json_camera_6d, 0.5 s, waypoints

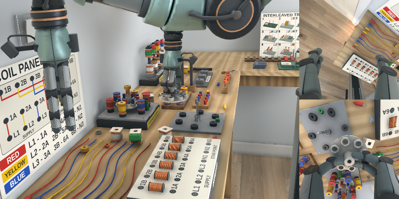R 81 -22 1141, 3 96 28, -44 26 -86, 12, tips 0 -17 129, 12 13 131, -12 13 131. L -159 16 617, 6 94 32, -24 -30 92, 126, tips 0 75 145, 12 -74 147, -12 -74 147. Base. Camera 1288, -5 -94 -32
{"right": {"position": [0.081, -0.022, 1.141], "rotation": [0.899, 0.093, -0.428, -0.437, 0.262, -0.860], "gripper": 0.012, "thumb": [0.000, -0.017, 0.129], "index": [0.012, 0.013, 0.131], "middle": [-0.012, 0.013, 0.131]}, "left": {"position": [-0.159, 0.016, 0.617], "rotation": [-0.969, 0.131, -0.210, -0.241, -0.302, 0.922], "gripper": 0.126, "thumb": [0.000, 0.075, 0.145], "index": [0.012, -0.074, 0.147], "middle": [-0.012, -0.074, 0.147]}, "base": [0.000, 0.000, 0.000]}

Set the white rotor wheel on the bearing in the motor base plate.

{"right": {"position": [0.167, -0.029, 1.184], "rotation": [0.873, 0.102, -0.477, -0.486, 0.257, -0.835], "gripper": 0.000, "thumb": [0.000, -0.011, 0.127], "index": [0.012, 0.006, 0.126], "middle": [-0.012, 0.005, 0.126]}, "left": {"position": [-0.159, 0.016, 0.617], "rotation": [-0.969, 0.130, -0.210, -0.241, -0.303, 0.922], "gripper": 0.126, "thumb": [0.000, 0.075, 0.145], "index": [0.012, -0.074, 0.147], "middle": [-0.012, -0.074, 0.147]}, "base": [0.000, 0.000, 0.000]}
